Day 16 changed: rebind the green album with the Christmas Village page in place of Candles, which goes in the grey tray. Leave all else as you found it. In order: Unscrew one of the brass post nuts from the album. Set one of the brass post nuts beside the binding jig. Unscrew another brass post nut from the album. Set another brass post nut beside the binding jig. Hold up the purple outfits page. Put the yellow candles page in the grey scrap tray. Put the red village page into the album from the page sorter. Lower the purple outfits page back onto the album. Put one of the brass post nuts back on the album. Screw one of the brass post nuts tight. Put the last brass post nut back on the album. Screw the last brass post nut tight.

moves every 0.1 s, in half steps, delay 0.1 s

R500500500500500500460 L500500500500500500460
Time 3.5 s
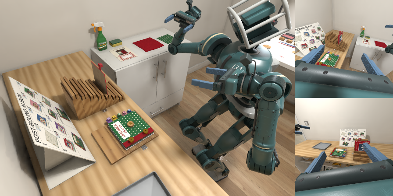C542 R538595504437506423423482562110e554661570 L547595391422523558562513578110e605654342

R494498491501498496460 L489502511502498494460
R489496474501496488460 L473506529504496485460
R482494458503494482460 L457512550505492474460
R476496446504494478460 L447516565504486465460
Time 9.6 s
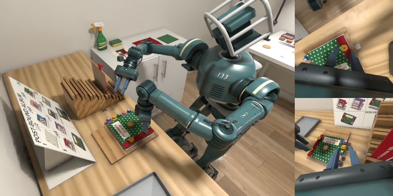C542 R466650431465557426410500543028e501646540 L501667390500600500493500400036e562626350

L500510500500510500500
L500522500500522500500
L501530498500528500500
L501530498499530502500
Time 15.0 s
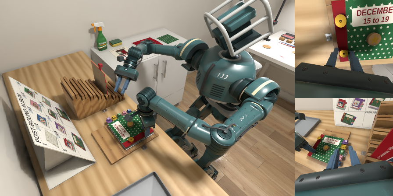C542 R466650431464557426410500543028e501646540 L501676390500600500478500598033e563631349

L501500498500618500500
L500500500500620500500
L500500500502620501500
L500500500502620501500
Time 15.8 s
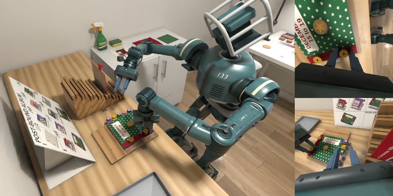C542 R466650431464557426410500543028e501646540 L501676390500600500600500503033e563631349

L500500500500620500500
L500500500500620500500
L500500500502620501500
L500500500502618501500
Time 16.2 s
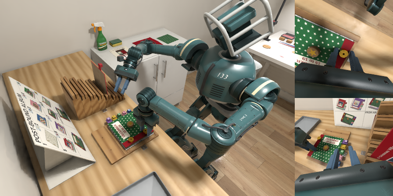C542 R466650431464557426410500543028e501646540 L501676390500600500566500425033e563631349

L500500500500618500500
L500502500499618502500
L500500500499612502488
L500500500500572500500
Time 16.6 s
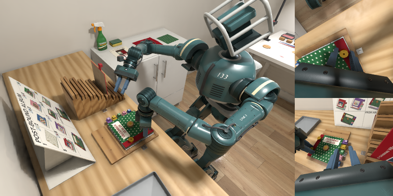C542 R466650431464557426410500543028e501646540 L501676390500600500486500401033e563631348

L500500500500528500500
L500500500500506500500
hold
L500500500500500500495
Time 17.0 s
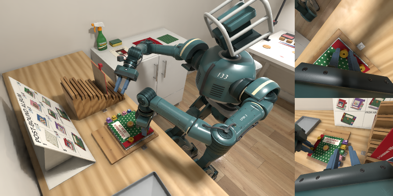C542 R466650431464557426410500543028e501646540 L501676390500600500464500407024e563631348

hold
L500500500500490500500
L500500500500450500500
L500500500500408500500
L500500500500386500500
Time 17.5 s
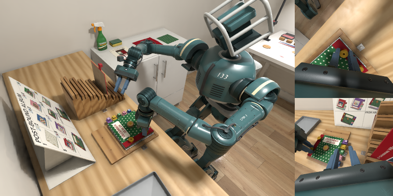C542 R466650431464557426410500543028e501646540 L501676390500600500478500402024e563631348

L500500500501380498500
L498500499501382498500
L498500499500382500500
L498500499500380500500
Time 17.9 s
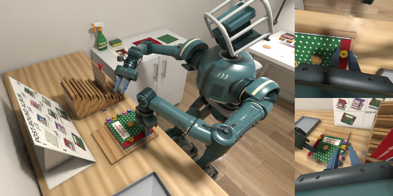C542 R466650431464557426410500543028e501646540 L501676390500600500559500419024e563631349

L498500499500378500500
L500500500500380500500
L500500500498380499500
L500500500498380499500
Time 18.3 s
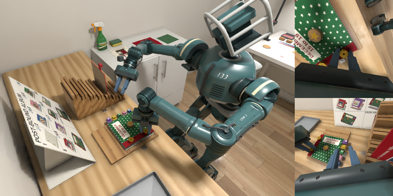C542 R466650431464557426410500543028e501646540 L501676390500600500600500494024e563631349

L500500500500380500500
L500500500500380500500
L500500500500382500500
L500500500500382500500
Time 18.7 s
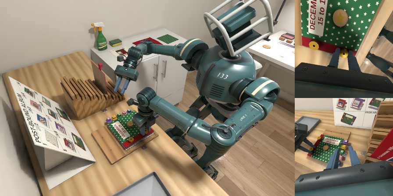C542 R466650431464557426410500543028e501646540 L501676390500600500568500573024e563631349

L500500500500382500500
L500500500500380500500
L500500500500380500500
L500500500500380500500
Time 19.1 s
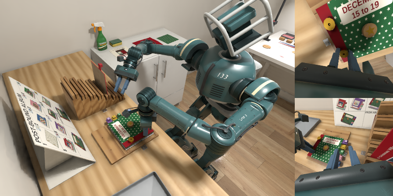C542 R466650431464557426410500543028e501646540 L501676390500600500488500599024e563631349

L500500500500378500500
L500500500500380500500
L500500500500382500500
L500500500500380500500
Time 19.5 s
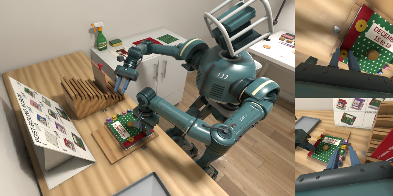C542 R466650431464557426410500543028e501646540 L501676390500600500416500554024e563631349

L500500500500380500500
L500500500500380500500
L500500500500390500510
L500500500500428500509
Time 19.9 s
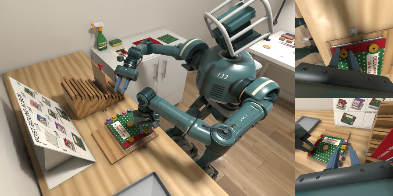C542 R466650431464557426410500543028e501646540 L501676390500600500405500469024e563631349

L500500500500472500500
hold
hold
hold
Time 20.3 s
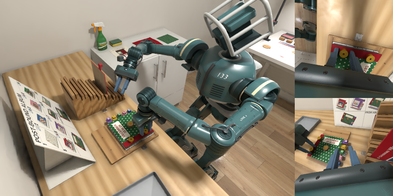C542 R466650431464557426410500543028e501646540 L501676390500600499420500440033e563632349

hold
L500500500500548500500
L500500500500598500500
L500500500500618500500
L500500500500620500500
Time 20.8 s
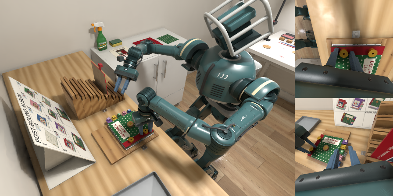C542 R466650431464557426410500543028e501646540 L501676390500600500404500471033e563631349

L500500500500620500500
L500500500500620500500
L500500500500618500500
L500500500500618500500
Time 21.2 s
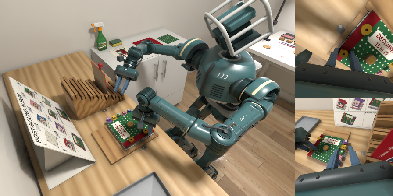C542 R466650431464557426410500543028e501646540 L501676390500600500417500555033e563631349

L500500500502620501500
L500500500502622501500
L500500500500620500500
L500500500500620500500
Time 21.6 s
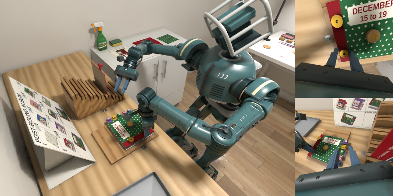C542 R466650431464557426410500543028e501646540 L501676390500600500489500599033e563631348

L500500500500620500500
L498500499500620500500
L500500500500618500500
L500500500502620501500
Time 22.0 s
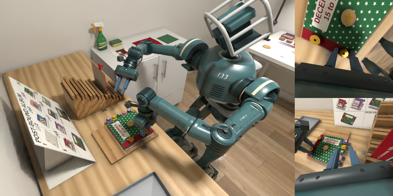C542 R466650431464557426410500543028e501646540 L501676390500600500569500572033e563631349

L500500500502620501500
L500500500500620500500
L500500500499620502500
L500500500500618500500
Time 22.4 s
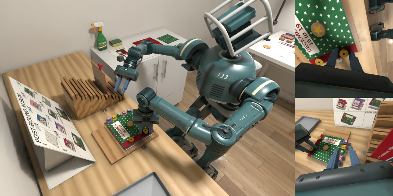C542 R466650431464557426410500543028e501646540 L501676390500600500600500492033e563631349

L500500500500620500500
L500500500500620500500
L500500500500620500500
L500500500500620500500
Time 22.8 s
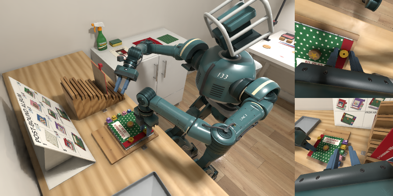C542 R466650431464557426410500543028e501646540 L501676390500600500558500418033e563631349

L500500500500620500500
L500500500500612500488
L500500500500570500500
L500500500500528500500
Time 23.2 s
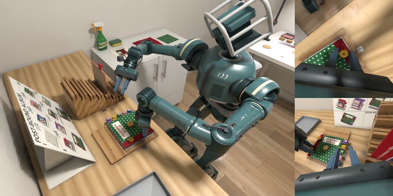C542 R466650431464557426410500543028e501646540 L501676390500600500476500403028e563630349

hold
hold
L500500500500450500496
L500498500500402500500
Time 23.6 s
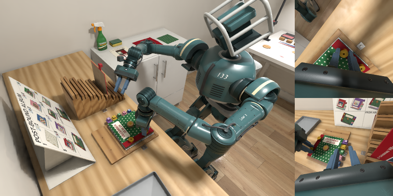C542 R466650431464557426410500543028e501646540 L501676390500600500464500407024e563630349

L500498500500382500500
L500498500500382500500
L500498500500380500500
L500498500500380500500
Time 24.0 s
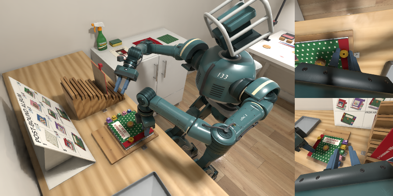C542 R466650431465557426410500543028e501646540 L501676390500600500540500408024e563631349

L500498500500380500500
L500498500500380500500
L500498500500382500500
L500498500500380500500
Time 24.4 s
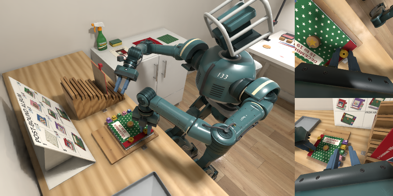C542 R466650431465557426410500543028e501646540 L501676390500600500596500472024e563631349

L500498500501380498500
L500498500501380498500
L500498500500380500500
L500500500500382500500
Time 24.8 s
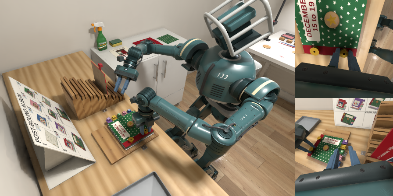C542 R466650431464557426410500543028e501646540 L501676390500600500582500557024e563631349

L500498500500380500500
L500498500500380500500
L500498500501378498500
L500498500501380498500
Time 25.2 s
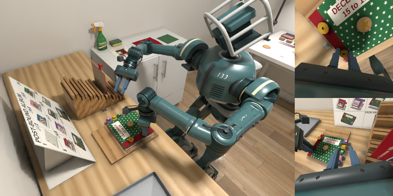C542 R466650431465557426410500543028e501646540 L501676390499600500509500600024e563631348

L500498500500380500500
L500498500500380500500
L500498500500382500500
L500498500501382498500
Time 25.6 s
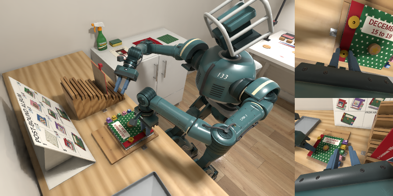C542 R466650431465557426410500543028e501646540 L501676390500600500429500570024e563631348

L500498500501380498500
L500498500500380500500
L500498500498380499500
L500498500501388498510
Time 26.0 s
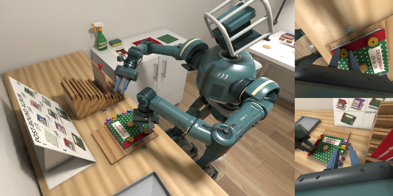C542 R466650431465557426410500543028e501646540 L501675390500600500400500491024e563631348

L500498500500428500509
L500500500500470500500
hold
hold
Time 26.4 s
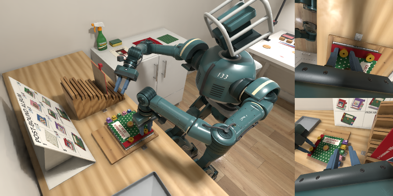C542 R466650431464557426410500543028e501646540 L501675390499600500420499440033e563631349

hold
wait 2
L500500500500548500500
L500500500500598500500
L500500500500618500500
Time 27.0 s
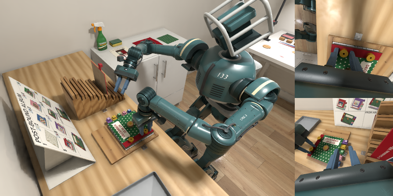C542 R466650431464557426410500543028e501646540 L501675390500600500413500451033e563631349

L500500500500618500500
L500500500500620500500
L500500500499622502500
L500500500499618502500
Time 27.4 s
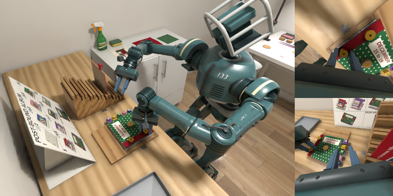C542 R466650431464557426410500543028e501646540 L501675390500600500407500536033e563631349

L501500498500618500500
L500500500500618500500
L500500500500618500500
L500500500500620500500
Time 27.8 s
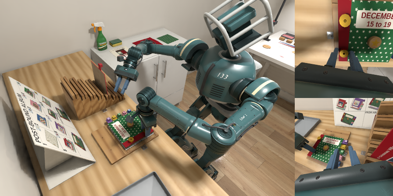C542 R466650431464557426410500543028e501646540 L501675390500600500467500594033e563630349

L500500500500620500500
L500500500502620501500
L500500500502620501500
L500500500500620500500
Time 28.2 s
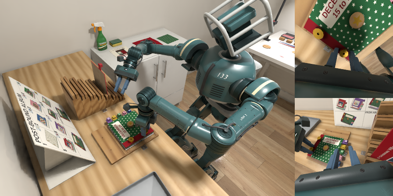C542 R466650431464557426410500543028e501646540 L501675390500600500552500586033e563630349

L500500500500620500500
L500498500500620500500
L500500500500620500500
L500500500500618500500
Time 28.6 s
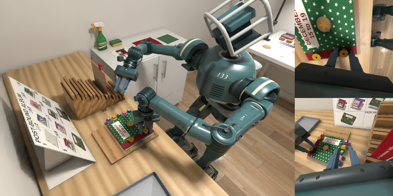C542 R466650431464557426410500543028e501646540 L501675390500600500599500514033e563630349

L500500500500620500500
L500500500500620500500
L500500500500620500500
L500500500500620500500
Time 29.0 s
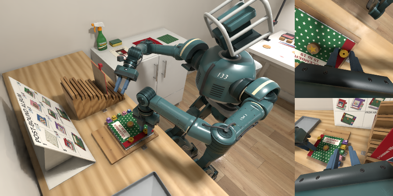C542 R466650431464557426410500543028e501646540 L501675390500600500574500433033e563630349

L500500500500620500500
L500500500502618501500
L500500500502612501488
L500500500500572500500
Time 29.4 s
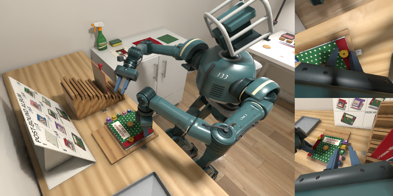C542 R466650431464557426410500543028e501646540 L501675390500600500496500400033e563630349

L500500500
L500500500500506500500
hold
L500500500500500500495
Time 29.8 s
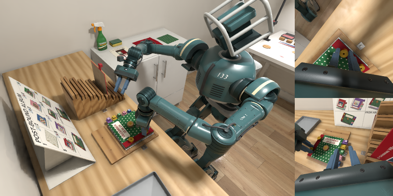C542 R466650431464557426410500543028e501646540 L501675390500600500464500407024e563630349

hold
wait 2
L500500500500450500500
L500500500500402500500
L500500500500382500500
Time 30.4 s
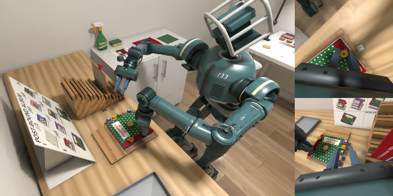C542 R466650431464557426410500543028e501646540 L501675390500600500487500401024e563630349

L500500500498380499500
L500500500498380499500
L500500500500382500500
L500500500500382500500
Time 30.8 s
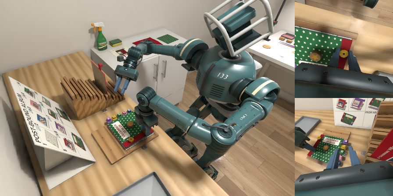C542 R466650431464557426410500543028e501646540 L501675390500600500568500426024e563630349

L500500500500380500500
L500500500500380500500
L500500500500378500500
L500500500500380500500
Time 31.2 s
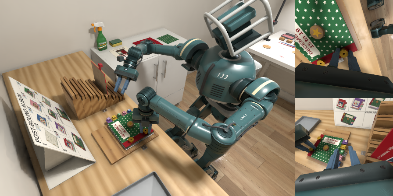C542 R466650431464557426410500543028e501646540 L501675390500600500600500505024e563630349

L500500500500380500500
L500500500500380500500
L500500500500380500500
L500500500500382500500
